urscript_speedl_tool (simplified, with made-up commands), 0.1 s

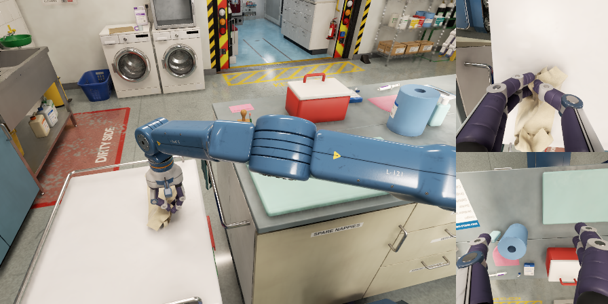R 742 254 855, 0 100 0, -98 0 -21, 126, tips 0 -75 146, 12 74 147, -12 74 147. L -178 563 509, 0 100 -2, -96 -1 -27, 0, tips 0 7 145, 12 -4 147, -12 -5 147. Camera 676, -2 59 80, 100 3 0

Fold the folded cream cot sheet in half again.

right: speedl(in_tool([0.000, 0.000, 0.000, 0.00, 0.00, 0.00]), a=5)
right: rq_move(0)
right: set_thumb([0.000, 0.000, 0.000])
right: set_index([0.000, 0.000, 0.000])
right: set_middle([0.000, 0.000, 0.000])
left: speedl(in_tool([-0.008, 0.074, -0.112, -0.14, -0.09, 0.00]), a=5)
left: rq_move(255)
left: set_thumb([0.000, 0.000, 0.000])
left: set_index([0.000, 0.000, 0.000])
left: set_middle([0.000, 0.000, 0.000])
